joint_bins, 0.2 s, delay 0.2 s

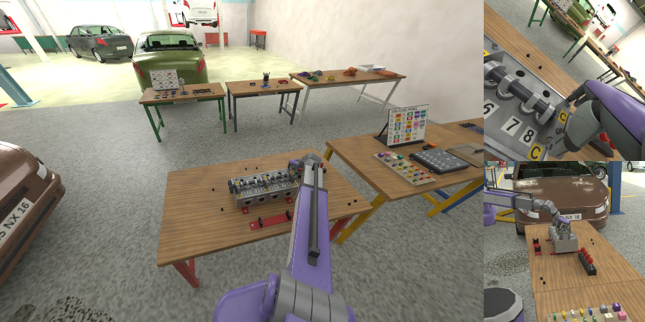R joints 35 85 119 24 -56 -43, 652 -331 169, 1 -1 -100, 100 -1 1, 44, tips 15 2 122, 15 90 122, 7 32 70, -8 29 64, -17 31 56. Torso joints 697. Base. Camera 37 149 905, 72 -18 -67, -25 -97 0

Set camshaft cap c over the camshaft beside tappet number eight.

128 128 128 130 126 124 126 128 126 128 128 130 128 128 128 128 128 128 129 128 128 128 128 128 128 128
